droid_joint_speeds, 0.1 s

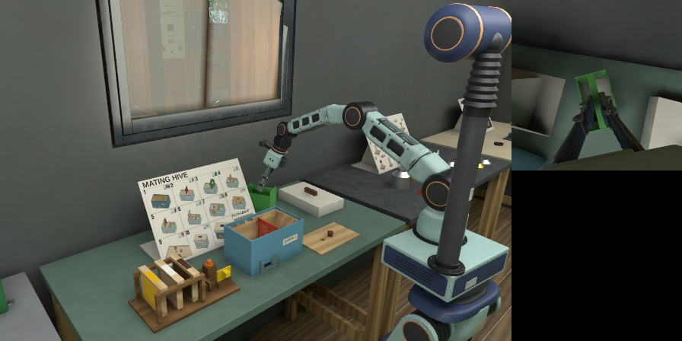R joints -6 59 4 56 10 46 -33, 770 147 111, 31 22 -92, 57 -82 0, 14. Torso joints 403. Base. Camera -559 1027 760, 79 -51 -34, -53 -85 1

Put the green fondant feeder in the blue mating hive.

[-0.07, -0.37, -0.04, 0.43, 0.00, -0.06, 0.15, 0.95, 0.001, 0.000, 0.000, 0.00]
